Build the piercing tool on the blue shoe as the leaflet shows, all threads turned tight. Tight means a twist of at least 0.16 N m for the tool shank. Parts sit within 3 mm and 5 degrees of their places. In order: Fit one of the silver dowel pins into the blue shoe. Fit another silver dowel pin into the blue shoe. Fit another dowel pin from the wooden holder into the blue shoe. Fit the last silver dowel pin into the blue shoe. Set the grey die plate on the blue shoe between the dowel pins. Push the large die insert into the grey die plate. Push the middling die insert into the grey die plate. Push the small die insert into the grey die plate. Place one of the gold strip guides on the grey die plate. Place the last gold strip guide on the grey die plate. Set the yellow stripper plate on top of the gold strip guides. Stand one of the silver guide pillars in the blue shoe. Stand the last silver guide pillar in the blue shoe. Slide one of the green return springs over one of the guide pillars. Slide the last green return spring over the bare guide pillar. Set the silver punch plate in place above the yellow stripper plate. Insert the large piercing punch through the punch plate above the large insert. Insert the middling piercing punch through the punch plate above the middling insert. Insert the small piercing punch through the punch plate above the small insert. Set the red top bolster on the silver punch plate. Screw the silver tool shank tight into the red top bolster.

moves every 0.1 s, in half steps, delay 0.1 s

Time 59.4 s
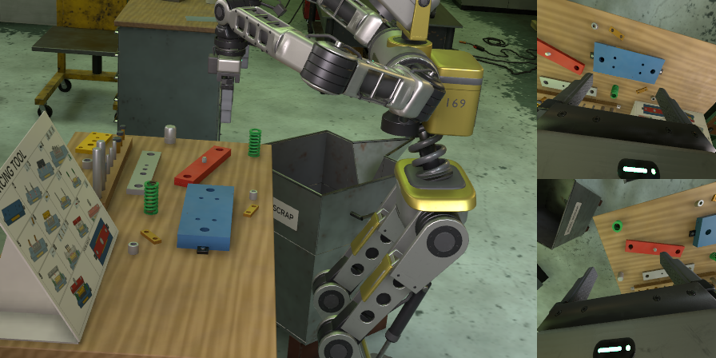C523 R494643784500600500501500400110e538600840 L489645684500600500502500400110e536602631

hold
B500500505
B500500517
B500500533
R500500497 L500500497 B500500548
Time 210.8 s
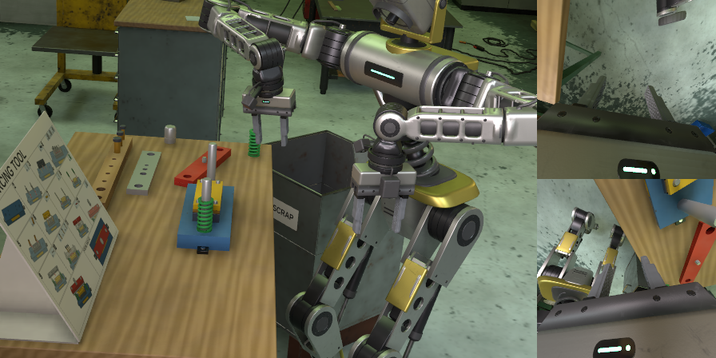C523 R514670711514598517405508530049e477611765 L565676616500600500597500522068e637614607

R488514607513528495500
R488514607513528495500
R491512606512526494500
R490512608512526494500
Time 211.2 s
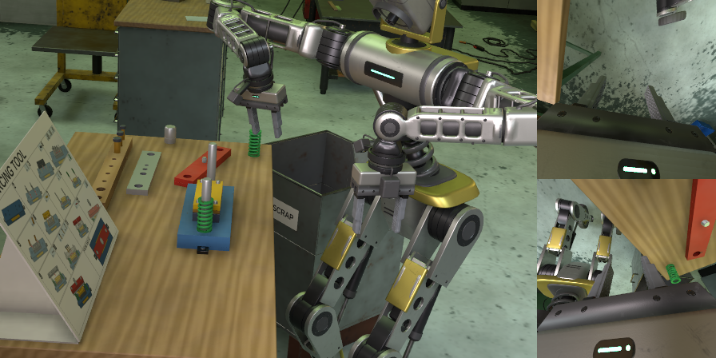C523 R512673734522595522414509550049e480616789 L565676616500600500597500522068e637614607

R488514607513526495500
R488514607513526495500
R489512605513528495500
R489512605513528495500
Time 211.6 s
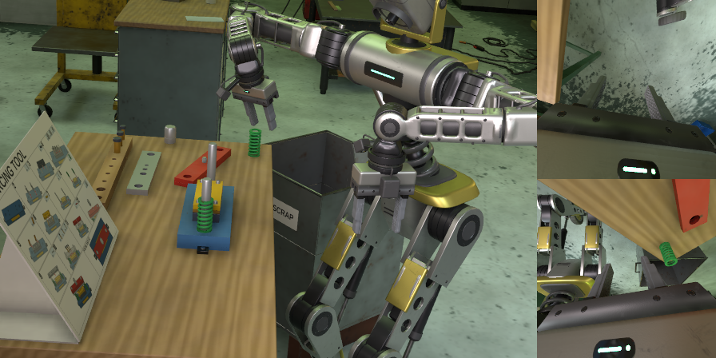C523 R510676757531592524425507566049e493623813 L565676616500600500597500522068e637614607

R488514607512526496500
R486514606512526496500
R488514600512526496500
R489518588512522496500e568486536
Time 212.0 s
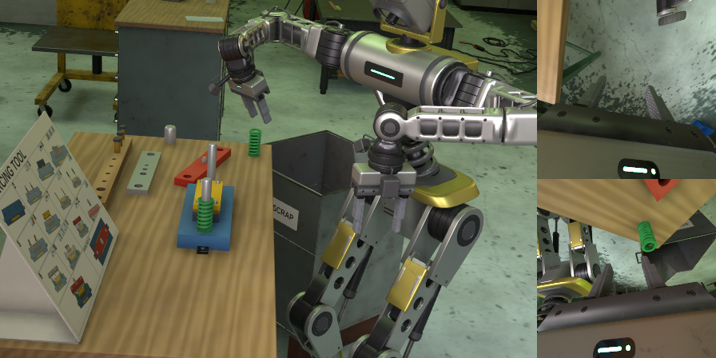C523 R508678779539589525441504580049e513628830 L565676616500600500597500522068e637614607

R490528562510514497500e539474521
R493536534506506499500e515474503
R495530514502502501500e500484497
R498518503e497488498
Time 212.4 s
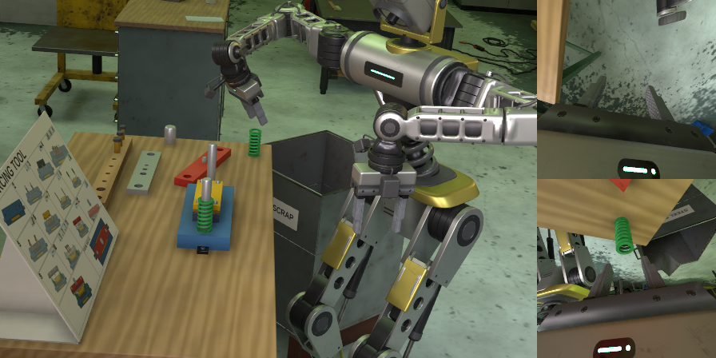C523 R507685790543587525449500586049e523625835 L565676616500600500597500522068e637614607

R498508499
R498504499500500500500
hold
hold
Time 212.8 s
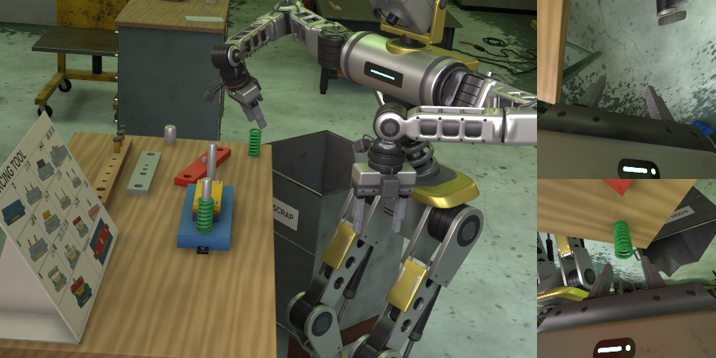C523 R506686790543587525449500586049e523623835 L565676616500600500597500522068e637614607

hold
R501514498
R501528498
R500542500
R500548500
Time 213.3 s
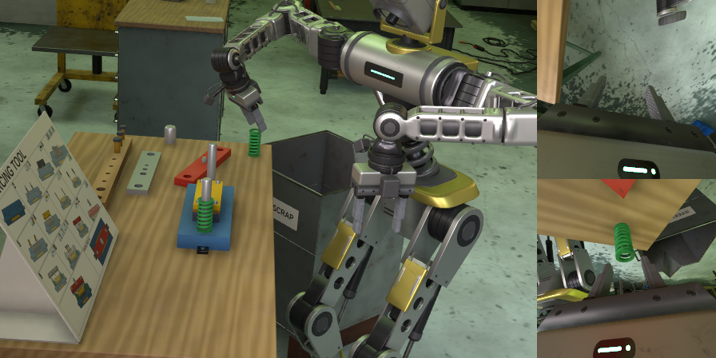C523 R507689790543587525449500586049e522623834 L565676616500600500597500522068e637614607

R500538500
R500522500
R500510500
R500504500
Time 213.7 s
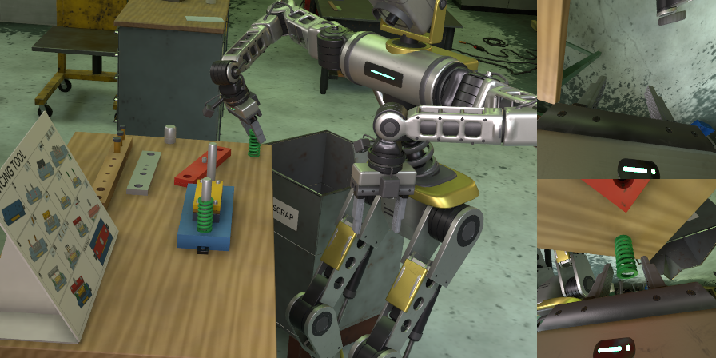C523 R506697790543587526449500586049e519623833 L565676616500600500597500522068e637614607

hold
R500500500500500500473
hold
hold
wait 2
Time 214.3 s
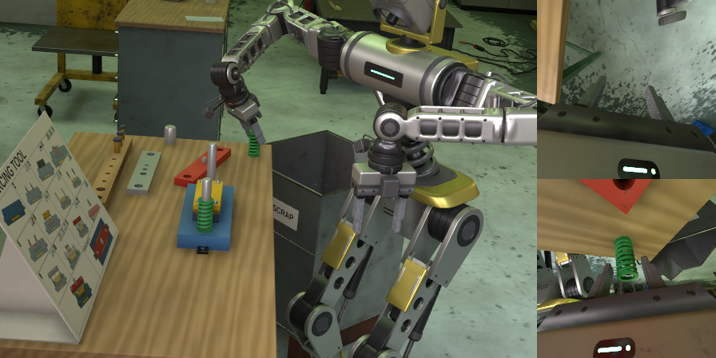C523 R507698790543587526449500586035e519623833 L565676616500600500597500522068e637614607

hold
R498498499
R498486499
R498470496
R495452479500496500500
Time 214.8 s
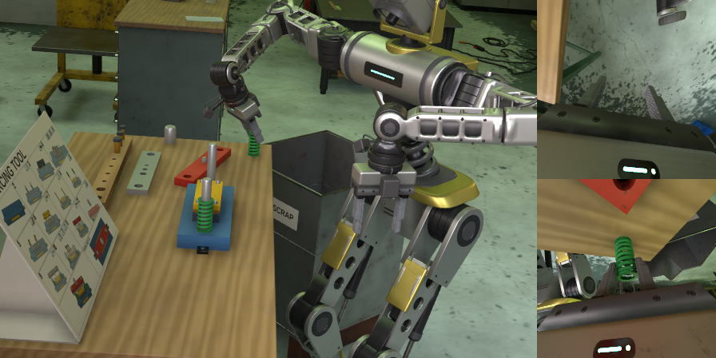C523 R506697790543587525449500586032e519623833 L565676616500600500597500522068e637614607

R488438457500492500500
R479440429500488500500
R475450411501484498500
R471456403501482498500
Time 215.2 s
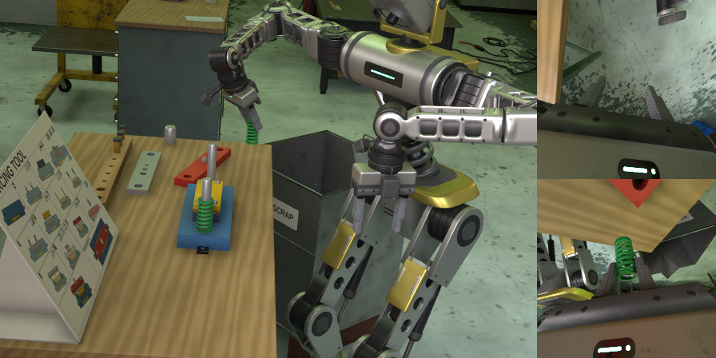C523 R504685781541587527444500583032e513624830 L565676616500600500597500522068e637614607

R472456402500482500500
R472456402500482500500e416498411 Le500502500
R470454400500482500500
R470454400500482500500
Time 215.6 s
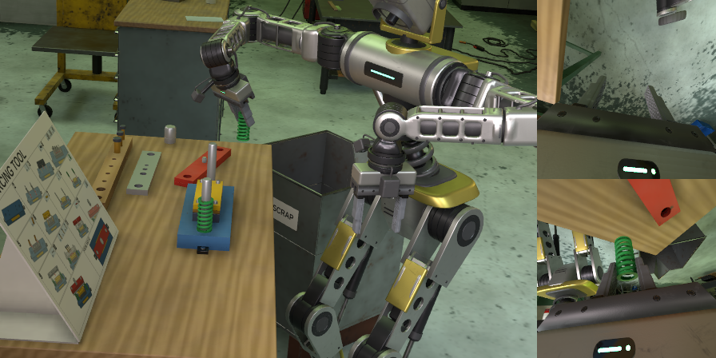C523 R498676761537587533434500575032e493626813 L565676616500600500597500522068e637615607

R472456402498482499500e445480395
R472456402498482499500e456460396
R470456400500482500500e468442394
R470456400499482502500e480434393
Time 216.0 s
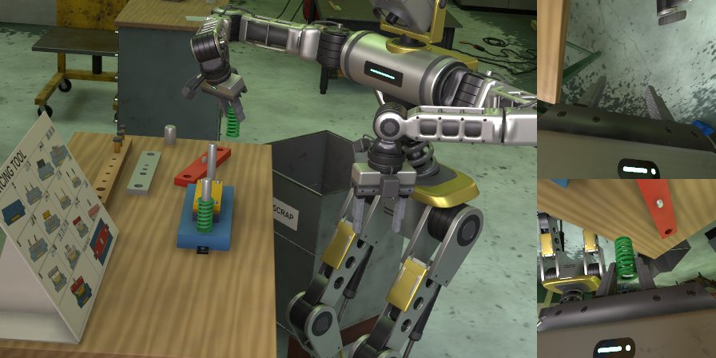C523 R491666740533586538424501565032e480621790 L565676616500600500597500522068e637615607

R472456402499482502500e494426391
R472458404500482500500e508426393
R473462410500484500500e517434397
R480490432499488502500e517458421
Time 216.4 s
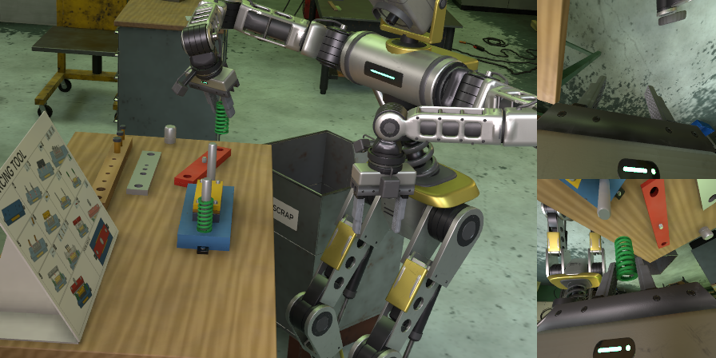C523 R485657719528586542416500555032e479606767 L565676616500600500597500522068e637615607

R487520459499492502500e511482449
R493528483e505496476
R496520495e501498491
R500510500e501496498
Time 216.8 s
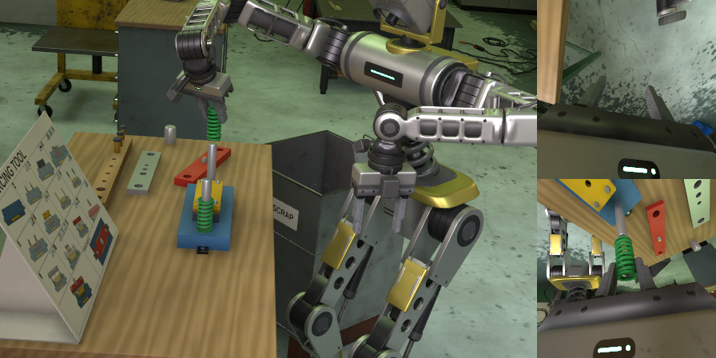C523 R482658708525586544413500549032e481600754 L565676616500600500597500522068e637615607

R502504501
hold
hold
R500500500
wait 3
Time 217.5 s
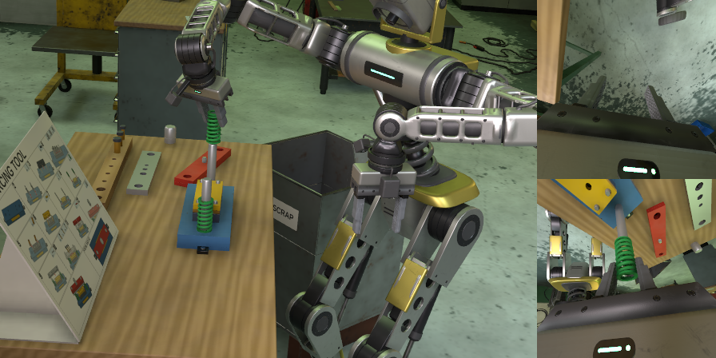C523 R482659708525587544413500549032e481600754 L565676616500600500597500522068e637615607

R500502500
R500504500
R498508499501500498500
R498508499
R500508500
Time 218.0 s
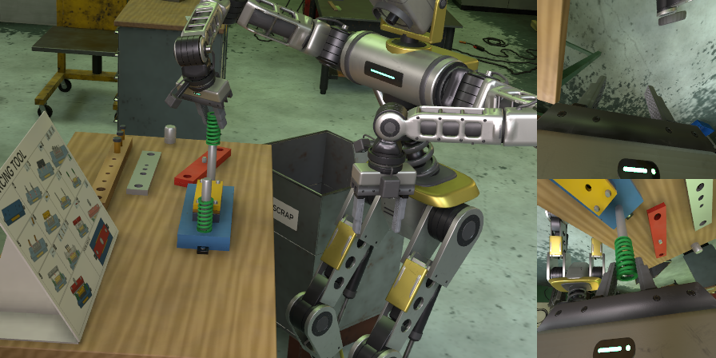C523 R482661708525586544413500549032e481600754 L565676616500600500597500522068e637615607

R500506500
R500508500
R500508500
R500506500
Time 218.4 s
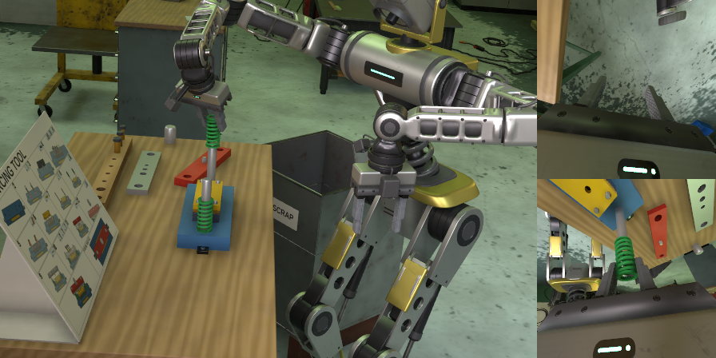C523 R482662708525586544413500549032e481601754 L565676616500600500597500522068e637615607

hold
hold
hold
R500512500
R500526500
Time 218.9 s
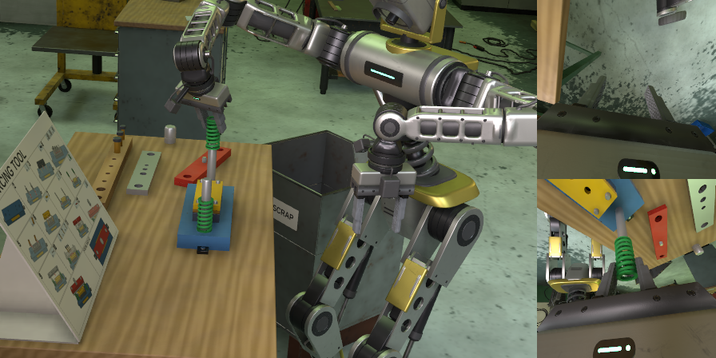C523 R482663708525586544413500549032e481601753 L565676616500600500597500522068e637615607

R500546500
R500562500
R500570500
R500570500
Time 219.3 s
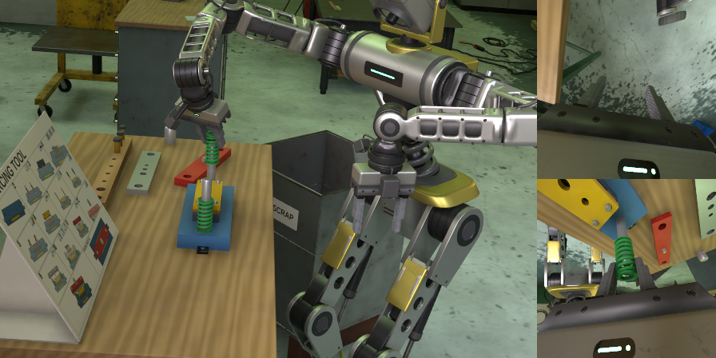C523 R482674708525586544413500549032e480606752 L565676616500600500597500522068e637615607

R501566498
R500558500
R500540500e500514490
R500524500
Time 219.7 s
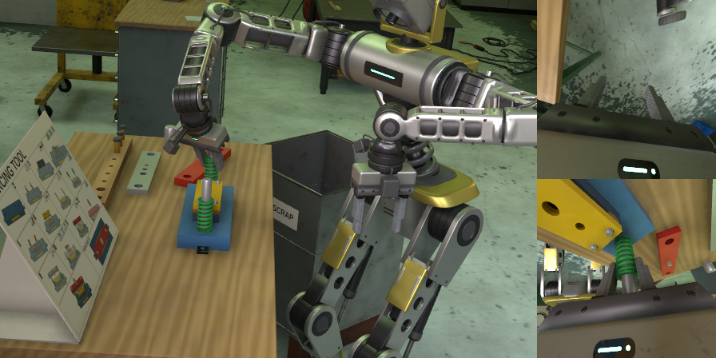C523 R482687708525586544413500549032e479613750 L565676616500600500597500522068e637615607

R500510500
R500506500500500500510
hold
hold
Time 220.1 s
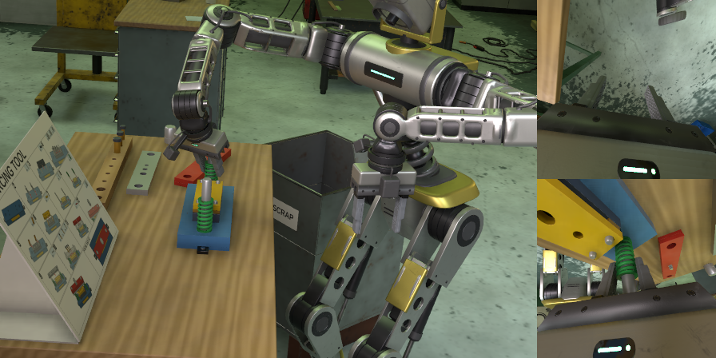C523 R482690708525586544413500549032e479614749 L565676616500600500597500522068e637615607

hold
hold
hold
R500498500
R500488500
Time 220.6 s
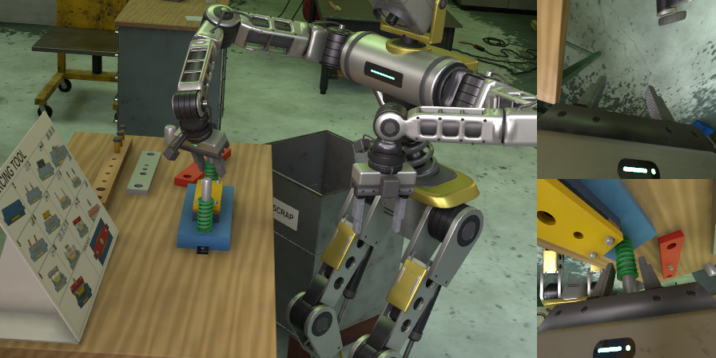C523 R482690708525586544413500549042e479614749 L565676616500600500597500522068e637615607

R500470500
R500444500
R500420500
R500402500
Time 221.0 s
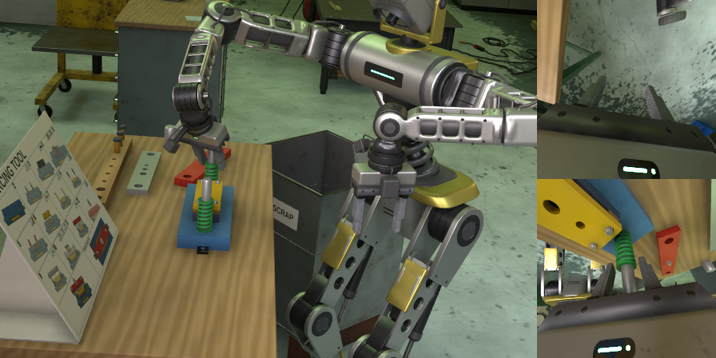C523 R482683708525586544413500549042e479611751 L565676616500600500597500522068e637615607

R497400505497498500500
R476422520492492501500
R455458536485484504500
R438508549481480506500e495498565
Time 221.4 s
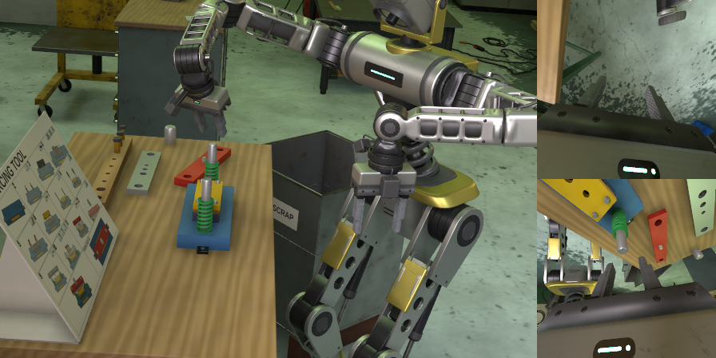C523 R480664710523588542412501547042e480602756 L565676616500600500597500522068e637615607

R430546553478478507500
R427562554477476505500
R429564555477476505524
R429564555475478507500
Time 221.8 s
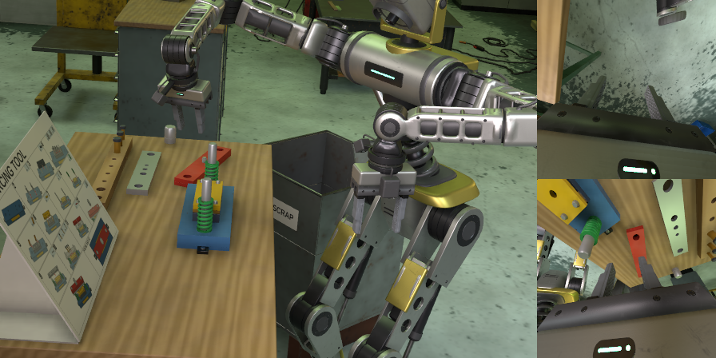C523 R466670720514594530405504532042e479605772 L565676616500600500597500522068e637615607

R429564555475478507500
R430562553477476508500
R431562552477476508500
R435560550478478507500e510530544
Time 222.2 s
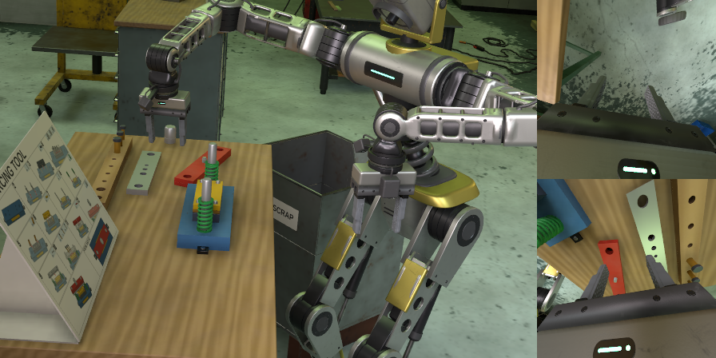C523 R451684732505599515401503515066e480613786 L565676616500600500597500522068e637615607

R443558546479482505500e508526533
R462554529487488505500e504520518
R480550515493492503500
R492534504
